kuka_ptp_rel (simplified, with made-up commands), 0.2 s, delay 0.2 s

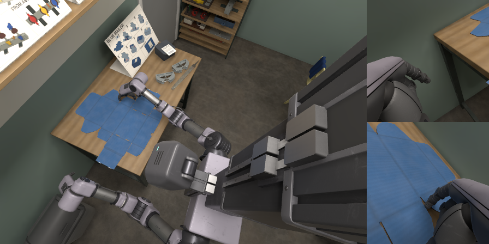R joints 44 28 69 40 -81 -28, 651 -459 834, 2 0 -100, 94 35 2, 55, tips 14 -1 124, 25 93 125, 5 44 74, -11 40 67, -27 38 60. L joints 42 -14 88 3 -95 1, 645 111 890, -5 -22 -97, -98 20 0, 65, tips 15 8 124, 25 -101 126, 5 -43 74, -11 -40 66, -27 -37 59. Torso joints 317. Base. Camera 190 99 1940, 4 -43 -90, -95 -30 10

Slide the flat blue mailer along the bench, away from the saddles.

R: PTP_REL {A1 -1.41, A2 -1.73, A3 3.49, A4 -0.90, A5 -1.54, A6 0.88}
R: GRIP(51.2)
R: SET_thumb({thumb_x 0.9, thumb_y 0.5, thumb_z 0.2})
L: GRIP(64.4)
